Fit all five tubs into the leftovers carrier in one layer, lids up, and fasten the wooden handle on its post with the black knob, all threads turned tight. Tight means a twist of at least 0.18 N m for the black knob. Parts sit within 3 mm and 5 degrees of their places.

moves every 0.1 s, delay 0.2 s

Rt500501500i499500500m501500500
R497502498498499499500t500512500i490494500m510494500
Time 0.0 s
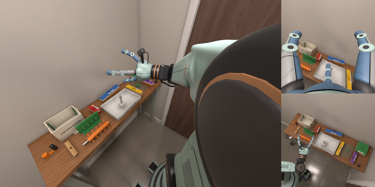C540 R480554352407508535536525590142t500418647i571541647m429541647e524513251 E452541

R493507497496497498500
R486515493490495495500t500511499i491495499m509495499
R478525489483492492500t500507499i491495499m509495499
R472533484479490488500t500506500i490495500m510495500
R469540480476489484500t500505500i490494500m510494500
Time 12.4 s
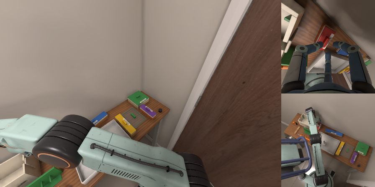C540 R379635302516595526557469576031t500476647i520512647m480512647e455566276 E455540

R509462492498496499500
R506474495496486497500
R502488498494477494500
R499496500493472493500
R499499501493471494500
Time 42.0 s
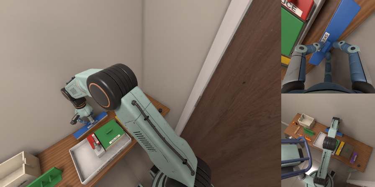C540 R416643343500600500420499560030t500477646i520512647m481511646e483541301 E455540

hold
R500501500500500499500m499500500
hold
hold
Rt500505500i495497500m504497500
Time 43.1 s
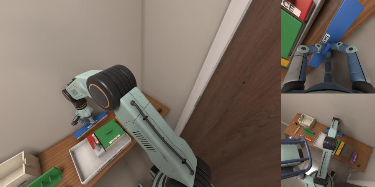C540 R416644343500600500420500560013t500483645i511507643m489507643e482542302 E455540

Rt500522488i481485484m519486485
R500499500
R501493500
R501484499t500522487m519485484
R502469498i480485483
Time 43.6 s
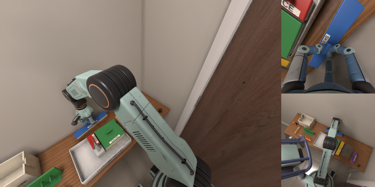C540 R416644343500600500420500560006t500484644i506507642m495507641e482542302 E455540

R503455497
R504446496
R505444494500498500500
R508449491500490500500
R512459488500481500500
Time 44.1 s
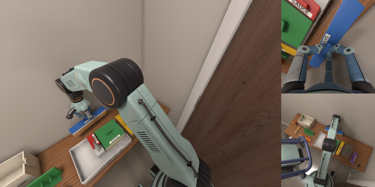C540 R418626342500600500420500560006t500484645i506507642m495507642e488535298 E455540

R514472487500477499500
R513484488500476499500
R512490489500475500500
R512493488500475500500
R513495488500475500500
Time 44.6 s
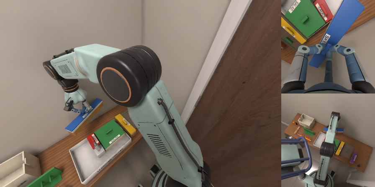C540 R424606336500600500405500530006t500484645i506507642m495507642e497526291 E455540

R513496488500475500500
R512497488499475500500
R512498488500475500500
R512499488500475500500
R513499488500475499500
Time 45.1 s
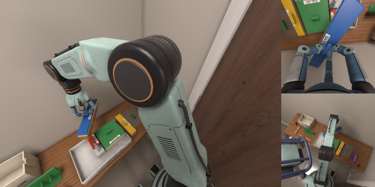C540 R430604329499600500401500483006t500484645i506507642m495507642e505521286 E455540

R513499489500475499500
R512498489500476500500
R512499488500476500500
R512499488500475500500
R512500488500475500500
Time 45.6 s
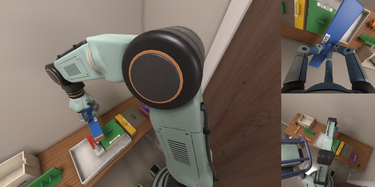C540 R437604323500600500420500440006t500484645i505507642m495507642e512517282 E455540

R512500489500475500500
R512499489500475500500
R513500488500475500500
R513500488500475500500
R512500489500476499500
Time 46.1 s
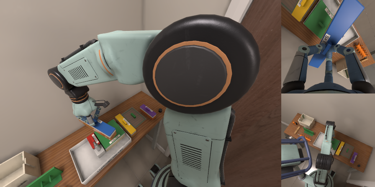C540 R444604316499600501457500410006t500484645i506507642m495507642e519515278 E455540

R512501489500476499500
R512501488500475500500
R512500488500475500500
R513500488500476500500
R512501488499475500500
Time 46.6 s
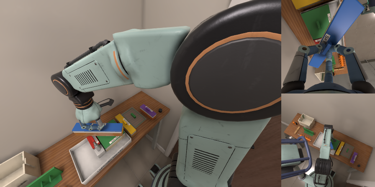C540 R451604310500600501504501400006t500484645i505507642m495507642e526513274 E455540

R512501489500475500500
R512501489500476500500
R511501489500477500500
R510501491500480500500
R508500493500485500500
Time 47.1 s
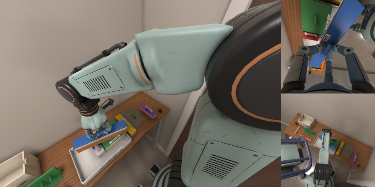C540 R457605303499600501549501413006t500484645i506507642m495507642e533512271 E455540

R505500495500489500500
R503500497500494500500
hold
R500499500500499499500
R500499500
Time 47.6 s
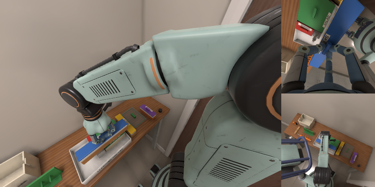C540 R461606300499600501570501428006t500484645i505507642m495507642e537511269 E455540

R500499500500500500500
hold
hold
R500500500
hold
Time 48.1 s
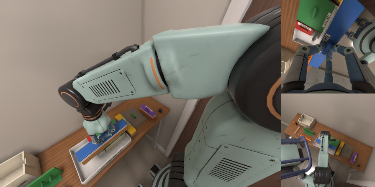C540 R461605300500600501570501429006t500484645i505507642m495507642e537511269 E455540

R500500500
R500504500
R500509500500501501500
R500518500
R501526500501501501500
R500530500
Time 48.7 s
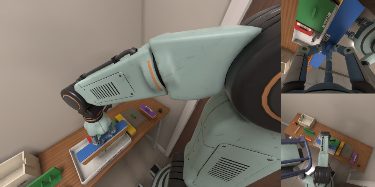C540 R461609300499600501570501428006t500484645i505507642m495507642e537511269 E455540

R500531500
R500527500
R500522500
R500515499
R500508499
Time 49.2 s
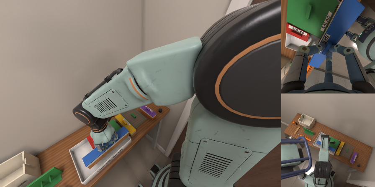C540 R461625300499600502569502428006t500484645i505507642m495507642e530512272 E455540

R500503500
hold
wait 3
R501500500
R501501499500499500500
R500502499
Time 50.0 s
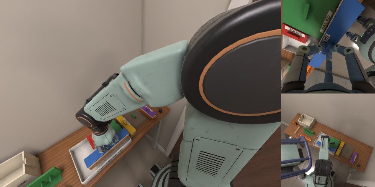C540 R461628300498600502569502428006t500484645i505507642m495507642e527512273 E455540

R500504500
R500505500
R500505500
R500504500
R500504500
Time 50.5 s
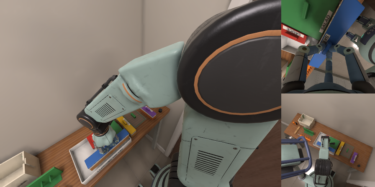C540 R461630299498600502570502429006t500484645i505507642m495507642e526513274 E455540

R500504500
R500505500
R500505500
R500505500
R500503500
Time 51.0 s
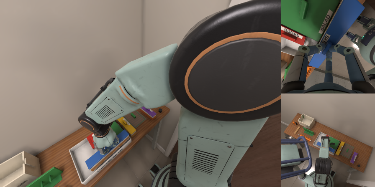C540 R461633299498600502570502429006t500484645i505507642m495507642e524513275 E455540

hold
hold
R501505500
R501511501
R500516501
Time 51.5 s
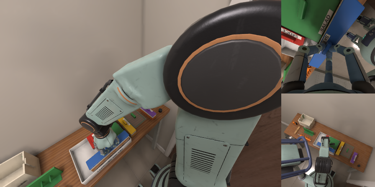C540 R461635299498600502570502429006t500484645i505507642m495507642e523513275 E455540

R499517501
R500513501
R500508500
hold
R500501500
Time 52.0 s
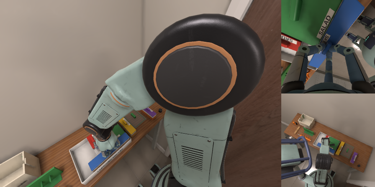C540 R461642300499600501570502429006t500484645i505507642m495507642e517515278 E455540

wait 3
R500500499
R501499498
hold
R500501499t500517491i485488488m515489488
Rt500506498i494496497m505496497
R499500500t500499500i501500500m499500500
